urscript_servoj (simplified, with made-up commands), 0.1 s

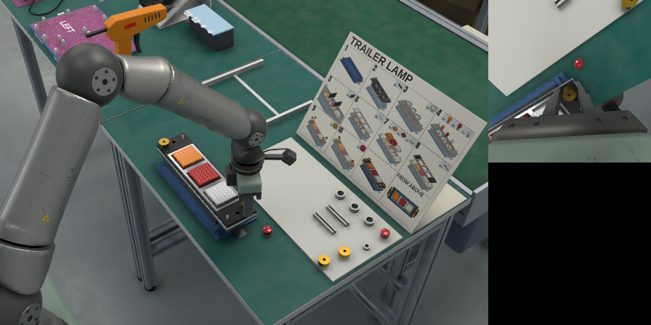R joints -27 41 -26 99 24 46 20, 571 78 78, 0 0 -100, -49 -87 0, 33. Torso joints 514. Base. Camera 36 -634 1089, 42 57 -70, 81 -59 1
servoj([-0.4780, 0.7143, -0.4536, 1.7284, 0.4110, 0.7968, 0.3436])
rq_move(177)
set_torso([0.514])
set_base([0.000, 0.000, 0.0000])

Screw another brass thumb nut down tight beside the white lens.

servoj([-0.3892, 0.6918, -0.3310, 1.7264, 0.2977, 0.7743, -0.0421])
